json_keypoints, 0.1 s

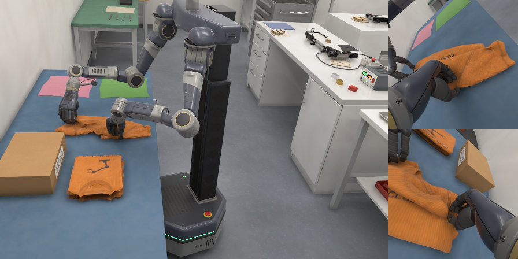R 579 -95 836, 0 0 -100, 46 89 0, 11, tips 16 37 122, 21 61 125, 4 64 124, -12 61 122, -28 63 109. L 393 71 818, 0 0 -100, 1 100 0, 21, tips 15 -29 123, 21 -65 125, 4 -66 125, -12 -66 121, -28 -68 109. Base. Camera 691 1473 1727, -38 -77 -52, -91 40 7
{"right": {"points": [578.6, -95.5, 956.0, 571.7, -108.9, 836.0, 585.9, -81.5, 836.1], "thumb": [15.8, 36.7, 122.0], "index": [20.8, 60.8, 124.5], "middle": [4.3, 64.3, 124.1], "ring": [-12.3, 61.1, 121.7], "little": [-27.8, 62.6, 109.1]}, "left": {"points": [392.9, 70.8, 937.5, 393.0, 91.4, 817.5, 392.7, 49.9, 817.5], "thumb": [15.4, -29.4, 123.4], "index": [20.9, -65.4, 124.8], "middle": [4.3, -66.5, 124.6], "ring": [-12.5, -66.4, 121.2], "little": [-27.7, -67.9, 109.3]}, "base": [0.0, 0.0, 0.000]}

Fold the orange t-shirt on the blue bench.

{"right": {"points": [578.7, -95.5, 956.0, 568.9, -114.5, 835.9, 588.8, -75.9, 836.0], "thumb": [14.8, 26.7, 124.0], "index": [20.8, 66.8, 125.5], "middle": [4.3, 67.3, 125.1], "ring": [-12.3, 68.1, 121.7], "little": [-27.8, 69.6, 109.1]}, "left": {"points": [392.9, 70.8, 936.2, 393.0, 81.1, 816.2, 392.9, 61.1, 816.1], "thumb": [17.4, -50.4, 116.4], "index": [20.9, -55.4, 121.8], "middle": [4.3, -61.5, 122.6], "ring": [-12.5, -63.2, 121.8], "little": [-27.5, -64.3, 109.2]}, "base": [0.0, 0.1, 0.000]}
